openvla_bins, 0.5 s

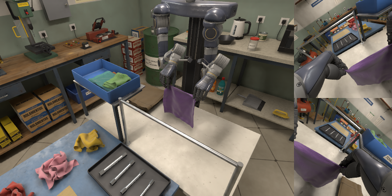R 134 -75 1108, -1 88 47, -66 34 -66, 0, tips 12 40 124, 22 52 126, 2 51 126, -12 47 121, -28 49 109. L 280 -4 999, -18 79 59, 67 -35 66, 0, tips 10 -40 125, 22 -50 125, 1 -53 127, -12 -47 121, -27 -49 109. Base. Camera 845, -5 -81 -58

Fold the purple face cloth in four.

109 166 126 128 128 128 0 128 128 128 128 128 128 128 128 128 128 128 128 128 128 128 108 165 126 128 128 128 0 128 128 128 128 128 128 128 128 128 128 128 128 128 128 128 128 128 128
